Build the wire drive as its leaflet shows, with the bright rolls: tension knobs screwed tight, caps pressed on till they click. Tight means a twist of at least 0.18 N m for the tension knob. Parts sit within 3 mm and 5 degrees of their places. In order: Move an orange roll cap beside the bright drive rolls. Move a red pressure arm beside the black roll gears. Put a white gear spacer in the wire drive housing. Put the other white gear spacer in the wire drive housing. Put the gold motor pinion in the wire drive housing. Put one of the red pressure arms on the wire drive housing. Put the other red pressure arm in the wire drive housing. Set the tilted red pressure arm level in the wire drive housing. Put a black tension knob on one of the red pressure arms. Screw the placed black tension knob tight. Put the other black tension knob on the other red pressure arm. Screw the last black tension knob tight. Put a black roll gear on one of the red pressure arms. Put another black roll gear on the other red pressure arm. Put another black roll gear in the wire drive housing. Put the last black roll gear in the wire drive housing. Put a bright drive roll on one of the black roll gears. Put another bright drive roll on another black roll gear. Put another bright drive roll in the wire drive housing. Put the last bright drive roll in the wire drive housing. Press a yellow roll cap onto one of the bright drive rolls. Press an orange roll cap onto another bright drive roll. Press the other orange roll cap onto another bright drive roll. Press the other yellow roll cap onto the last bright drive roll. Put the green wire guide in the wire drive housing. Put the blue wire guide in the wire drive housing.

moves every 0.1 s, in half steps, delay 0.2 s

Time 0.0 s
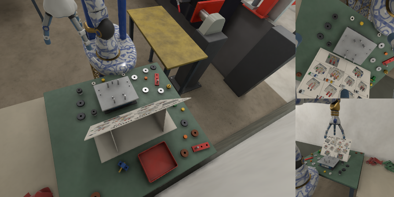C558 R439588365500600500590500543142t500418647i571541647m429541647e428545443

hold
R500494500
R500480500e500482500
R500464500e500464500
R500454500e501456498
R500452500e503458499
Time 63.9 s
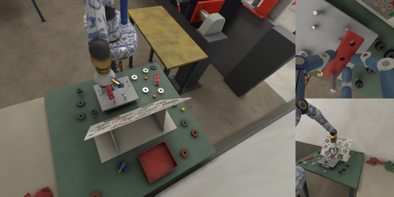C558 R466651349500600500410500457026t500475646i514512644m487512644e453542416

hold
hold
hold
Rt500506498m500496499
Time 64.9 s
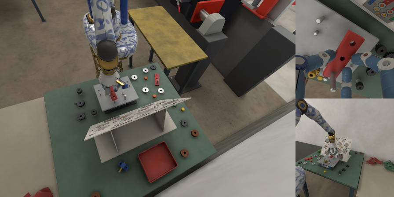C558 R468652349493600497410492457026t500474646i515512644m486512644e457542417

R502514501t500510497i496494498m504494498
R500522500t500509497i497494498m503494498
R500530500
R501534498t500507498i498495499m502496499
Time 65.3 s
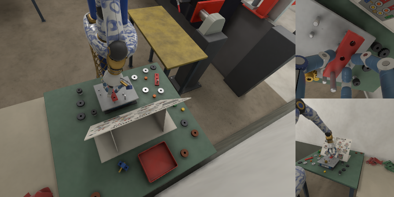C558 R469655349483598491411480458026t500475646i514512644m486512644e463542417

R500534500t500503499i501495500m498500501
R500536500t500502500i505493502m497502502
R501532498t500502500i506495503m496502502
R504526498t500501500i505496501m495503503
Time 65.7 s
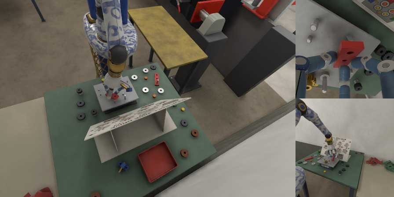C558 R468660349482598491411480458021t500478646i509517642m488507643e464544415

R502528497t500495500i507500500m490505504
Rt500492501i509502501m487506505
Rt500492501i509501501m486507506
Ri507499501m484507507
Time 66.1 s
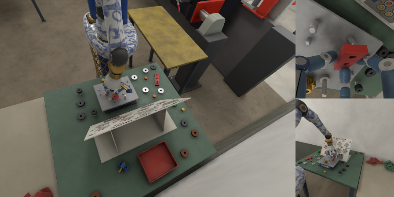C558 R469661349481598491412479458026t500477646i518516646m486509641e465545414

Rt500498500i504499500m482507508
Rm480508509
R496524500m478508509
Rm476509509
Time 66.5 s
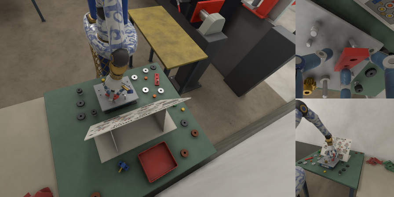C558 R469661349481598492412479458039t500469647i527516646m484512641e465545413

Rm474509509
Rm473509508
Rm474508507
hold
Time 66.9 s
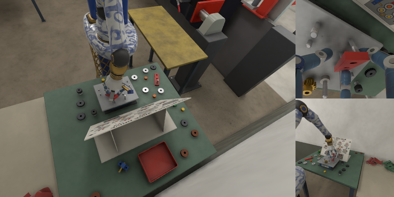C558 R469663349480598492412479458052t500469647i527516646m466521649e465546413

Rm500498499
Rm514495497
Rm517494496
Rt500498501m517494496
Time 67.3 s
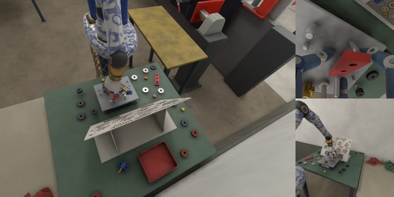C558 R469664349482598491411480458057t500470646i527516646m456521651e465546413

Rm512495496
Rt500497501m509496497
Rm502499499
R500494500m498501501
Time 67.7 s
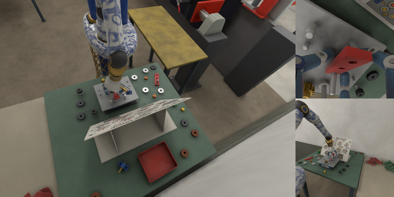C558 R469664349483598491411480458044t500471646i527516646m476514645e464546413

R500482500t500496501m496501501
R502462501502498501500t500497500i501501500m496502501
R504442505502496501500t500499499
R515442514503486502500
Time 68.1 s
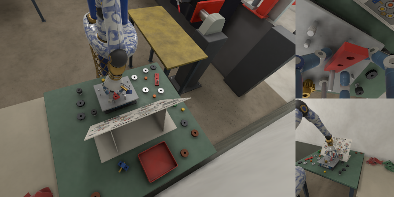C558 R469660349483598491412480457048t500467647i527516646m473515646e464544415

R533456524506470501500
R546472532511452502500e490486522
R556486539513436501500
R560496544515428502500
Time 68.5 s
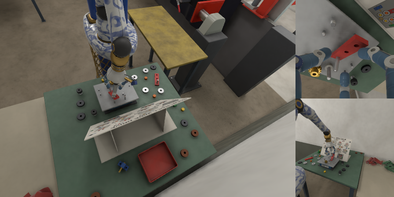C558 R474651352483598491420481443050t500467646i528517646m472516646e463540420

R563504543515424502500
R563508543513422501500
R561512542513424501500
R560514544513424501500
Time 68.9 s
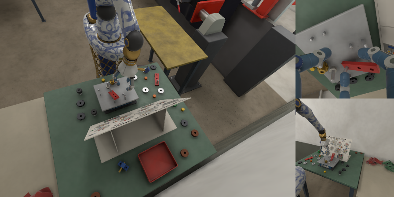C558 R487650362487599493462489408050t500467646i528517646m472516646e462538423

R561516542512422500500
R561516542513422498500
R563518543511424497500
R561520542510424499500e504512481
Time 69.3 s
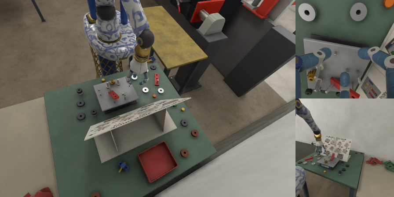C558 R500653371490599495520497402050t500467646i528517646m472516646e464539423

R561520542508422498500
R560520540508422498500
R561522542506422497500
R561522542506424497500
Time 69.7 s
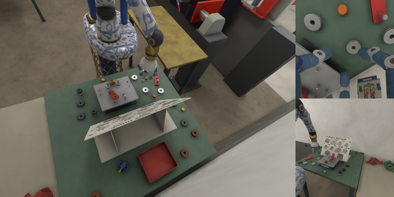C558 R514657381495600497570502429050t500467646i528517646m472516646e466541420

R557522540506426497500
R556522539505434496500
R552520537502448497500
R543516530502468497500
